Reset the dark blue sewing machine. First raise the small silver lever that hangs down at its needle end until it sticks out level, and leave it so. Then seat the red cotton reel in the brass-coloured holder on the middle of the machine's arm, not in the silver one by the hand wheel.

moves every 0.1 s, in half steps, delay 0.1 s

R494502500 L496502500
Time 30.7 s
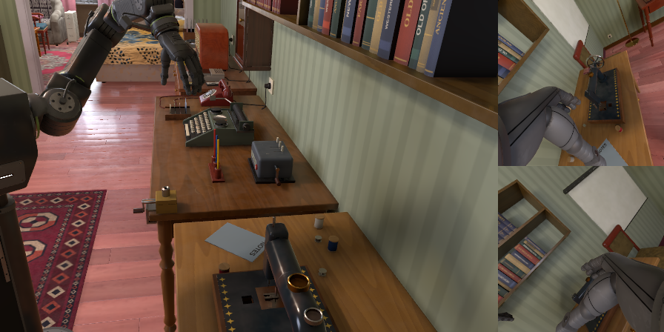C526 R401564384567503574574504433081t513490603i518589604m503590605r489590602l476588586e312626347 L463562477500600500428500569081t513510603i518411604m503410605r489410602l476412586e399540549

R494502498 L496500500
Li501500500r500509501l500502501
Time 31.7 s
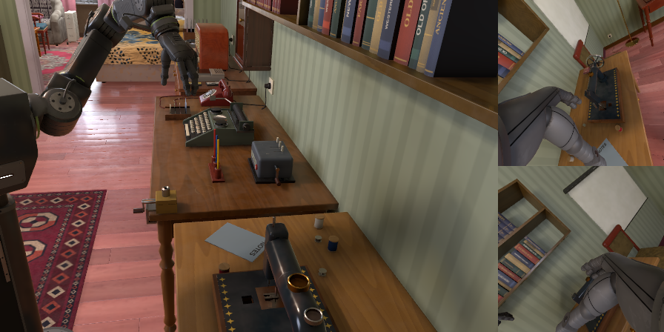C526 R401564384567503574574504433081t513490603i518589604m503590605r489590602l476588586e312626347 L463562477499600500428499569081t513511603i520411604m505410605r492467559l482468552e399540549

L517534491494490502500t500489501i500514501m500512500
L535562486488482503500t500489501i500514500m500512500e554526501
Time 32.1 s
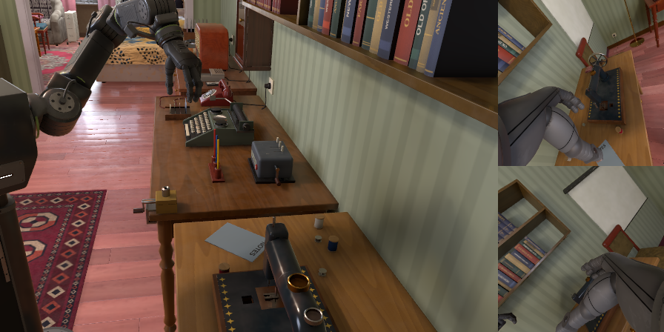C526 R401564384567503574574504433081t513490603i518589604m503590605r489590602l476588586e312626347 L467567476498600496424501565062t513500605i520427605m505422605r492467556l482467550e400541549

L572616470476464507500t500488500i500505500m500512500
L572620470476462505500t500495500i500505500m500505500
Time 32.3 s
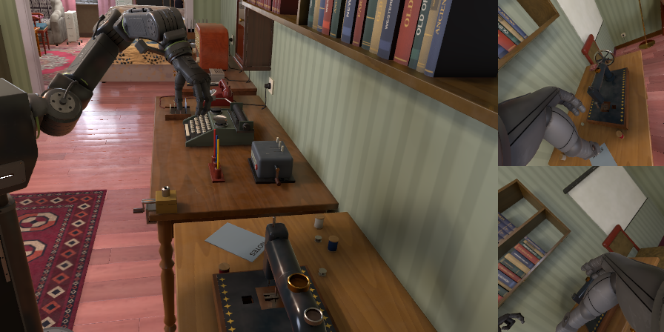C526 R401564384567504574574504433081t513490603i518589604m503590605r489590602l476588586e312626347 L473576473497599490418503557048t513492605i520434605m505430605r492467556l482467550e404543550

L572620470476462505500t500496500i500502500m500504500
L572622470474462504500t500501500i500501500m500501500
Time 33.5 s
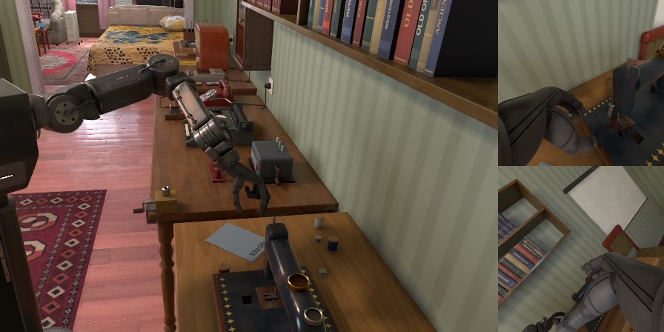C526 R401564384567504574574504433081t513490603i518589604m503590605r489590602l476588586e312626347 L509632458504587451400503498036t513485604i520436605m505436605r492466556l483467550e439570540

L547588483482470503500e516684463
L531562488488480501500
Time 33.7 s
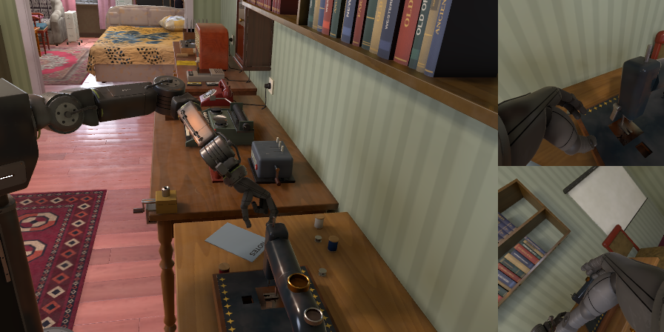C526 R401564384567504574574504433081t513490603i518589604m503590605r489590602l476588586e312626347 L515641456507584447401501488036t513485604i520436605m505436605r492466556l483467550e442584538

hold
L502516500498494500500
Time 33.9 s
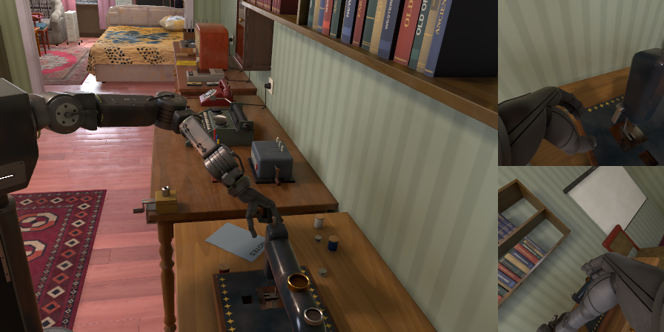C526 R401564384567504574574504433081t513490603i518589604m503590605r489590602l476588586e312626347 L518646454509582444401500483036t513485604i520436605m505436605r492466556l483467550e443595536

hold
L496500504
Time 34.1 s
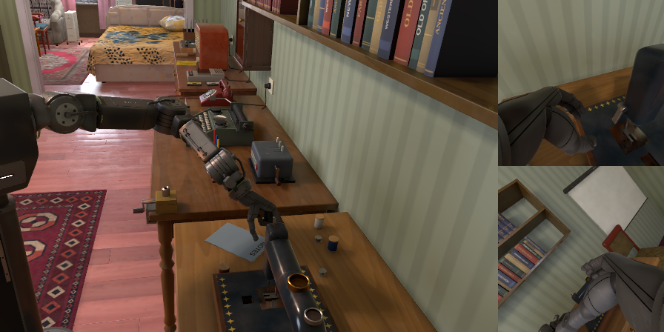C526 R401564384567503574574504433081t513490603i518589604m503590605r489590602l476588586e312626347 L518647454510582444402500482036t513485604i520436605m505436605r492466556l483467550e443599535

hold
Li498507500
Li499507501
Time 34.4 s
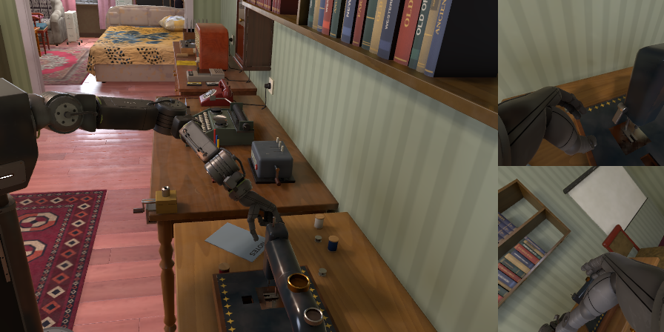C526 R401564384567503574574504433081t513490603i518589604m503590605r489590602l476588586e312626347 L518647454510582444402500482036t513485604i520436605m505436605r492466556l483467550e443599535

Li499514496
Li500514495
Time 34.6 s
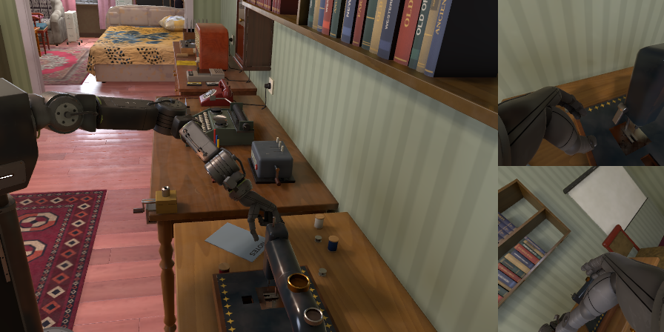C526 R401564384567503574574504433081t513490603i518589604m503590605r489590602l476588586e312626347 L519647454510582444402500482033t513485604i518441606m505436605r492466556l483467550e443599535

Li499514495
Li499513493
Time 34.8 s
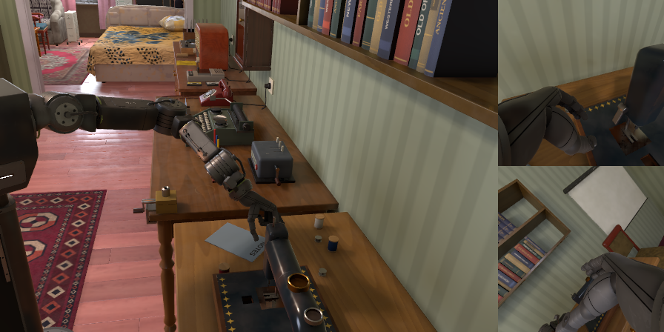C526 R401564384567503574574504433081t513490603i518589604m503590605r489590602l476588586e312626347 L519647454510582444402500482029t513485604i518451602m505436605r492466556l483467550e443599535

Li499512492
Li499511492
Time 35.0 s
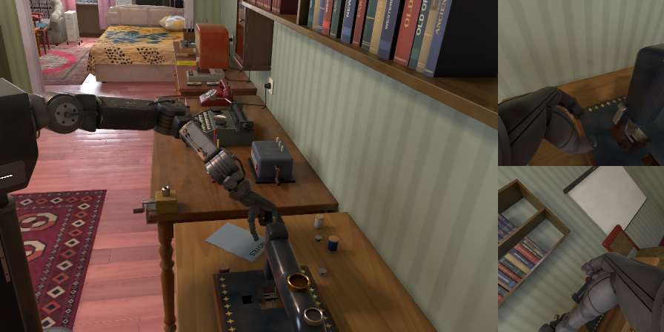C526 R401564384567503574574504433081t513490603i518589604m503590605r489590602l476588586e312626347 L519647454510582444402500482025t513485604i518459599m505436605r492466556l483467550e443599535

Li499508492
Li500506493
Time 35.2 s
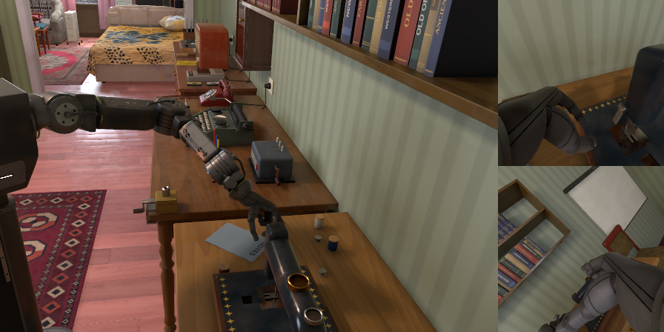C526 R401564384567503574574504433081t513490603i518589604m503590605r489590602l476588586e312626347 L519647454510582444402500482021t513485604i517466593m505436605r492466556l483467550e443599535

hold
Li500502495
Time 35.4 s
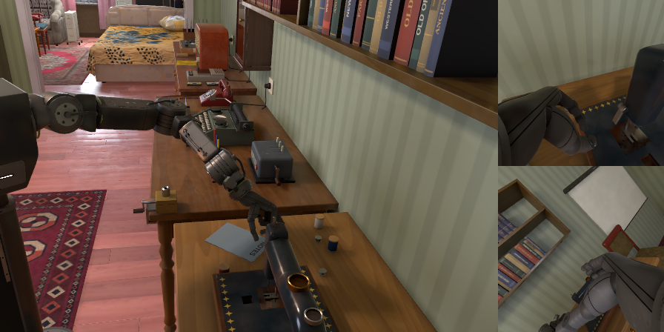C526 R401564384567503574574504433081t513490603i518589604m503590605r489590602l476588586e312626347 L519647454510582444402500482018t513485604i517471588m505436605r492466556l483467550e443599535

Li500502495
hold
Li500501496
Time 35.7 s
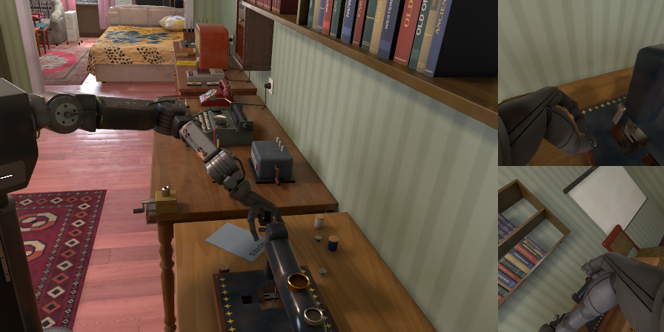C526 R401564384567503574574504433081t513490603i518589604m503590605r489590602l476588586e312626347 L519647454510582444402500482017t513485604i517474582m505436605r492466556l483467550e443599535

hold
L492500503
L490500505
hold
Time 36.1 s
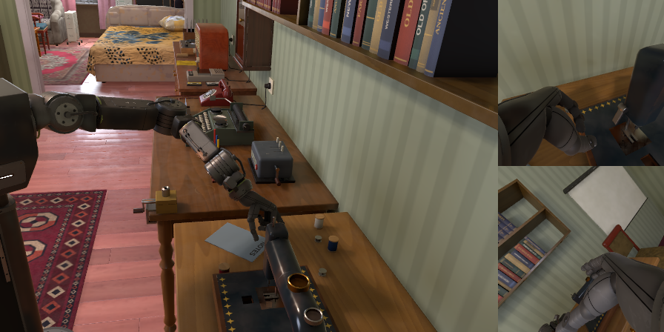C526 R401564384567503574574504433081t513490603i518589604m503590605r489590602l476588586e312626347 L519647454510582444402500482017t513485604i517474580m505436605r492466556l483467550e443599535

hold
L492498503
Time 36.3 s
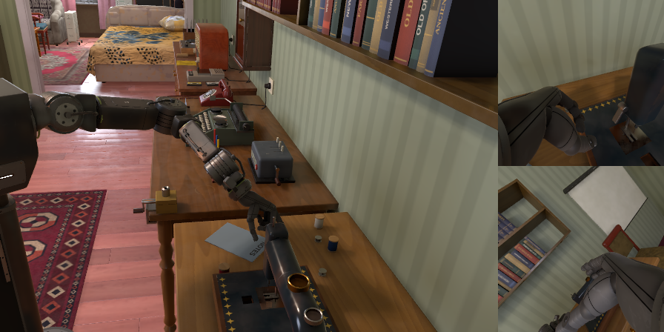C526 R401564384567503574574504433081t513490603i518589604m503590605r489590602l476588586e312626347 L518647454510582444402500482017t513485604i517474580m505436605r492466556l483467550e442599535

hold
hold
L496502502
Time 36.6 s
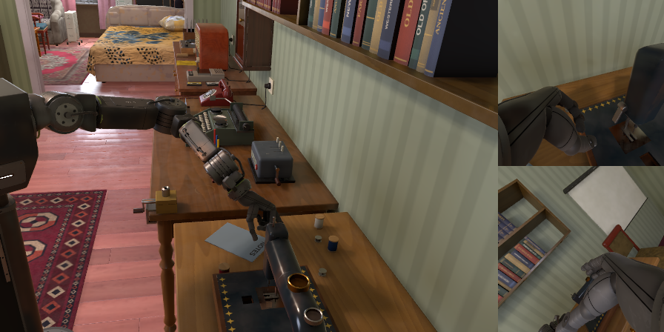C526 R401564384567503574574504433081t513490603i518589604m503590605r489590602l476588586e312626347 L518647454510582444402500482017t513485604i517474580m505436605r492466556l483467550e442599535

L500514494
L507532484498498500500
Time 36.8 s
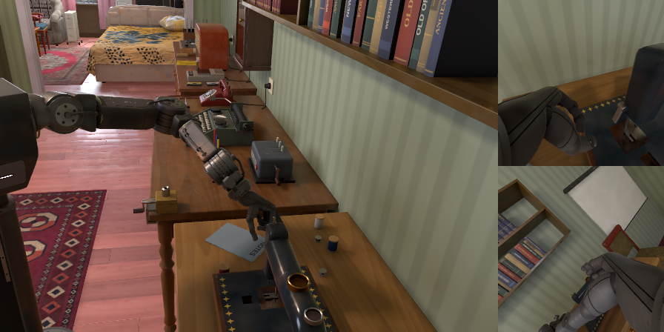C526 R401564384567503574574504433081t513490603i518589604m503590605r489590602l476588586e312626347 L518647454510582444402500482017t513485604i517474580m505436605r492466556l483467550e442599535

L514552469
L519568459
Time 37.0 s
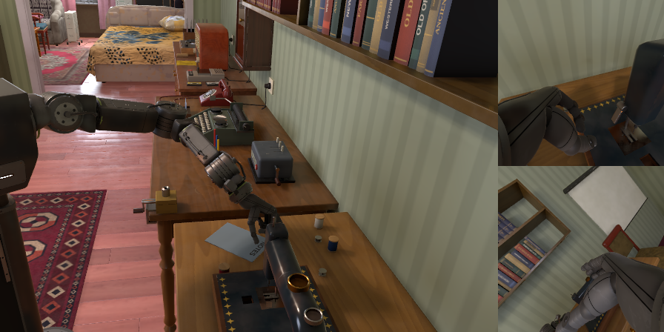C526 R401564384567503574574504433081t513490603i518589604m503590605r489590602l476588586e312626347 L519649453510582444402500481017t513485604i517474580m505436605r492466556l483467550e443602534

L519572451
L515568449
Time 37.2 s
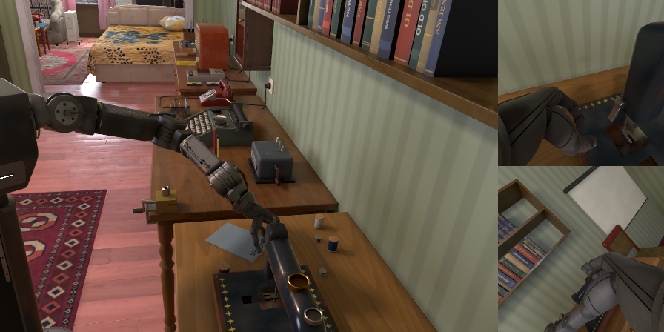C526 R401564384567504574574504433081t513490603i518589604m503590605r489590602l476588586e312626347 L521655449510582443402499481017t513485604i517474580m505436605r492466556l483467550e443609530

L511554447
L507542448
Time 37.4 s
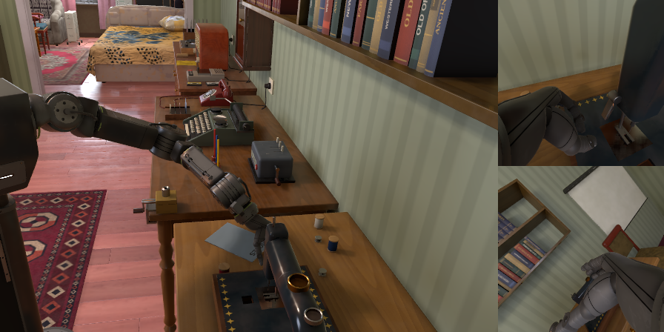C526 R401564384567504574574504433081t513490603i518589604m503590605r489590602l476588586e312626347 L523660445510582443402499481017t513485604i517474580m505436605r492466556l483467550e443615525

L505524448
L503512452
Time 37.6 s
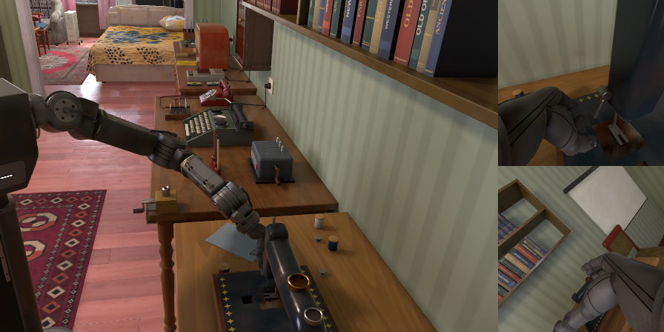C526 R401564384567503574574504433081t513490603i518589604m503590605r489590602l476588586e312626347 L524663441510582443402499481017t513485604i517474580m505436605r492466556l483467550e444620520

L503500458
L500492468
